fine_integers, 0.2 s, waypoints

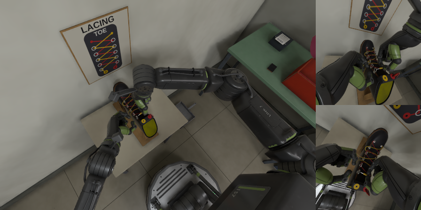R 504 -3 190, -55 5 -84, 82 -15 -55, 0, tips 18 37 106, 20 53 108, 7 44 66, -10 42 59, -21 41 53. L 508 51 180, -4 -83 -56, -100 0 8, 6, tips 18 -32 106, 18 -62 108, 6 -44 74, -10 -40 66, -22 -39 59. Base. Camera 314 154 800, 27 -34 -90, -62 -78 11
50420,-257,19045,-20436,-17206,5595,0,1762,3678,10603,1952,5271,10769,687,4417,6628,-982,4192,5910,-2131,4075,5343,50799,5111,18000,16467,-15790,7937,551,1782,-3245,10611,1801,-6222,10830,582,-4369,7360,-959,-4025,6562,-2162,-3903,5929,0,0,0

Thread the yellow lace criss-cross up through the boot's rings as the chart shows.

50378,425,18894,-20527,-16970,5388,0,1833,3953,10476,1997,4972,10580,683,4436,6699,-1054,4183,5911,-2114,4056,5387,50803,5126,18001,16466,-15788,7938,544,1787,-3251,10610,1804,-6209,10817,573,-4417,7307,-961,-4037,6564,-2149,-3903,5934,12,4,0
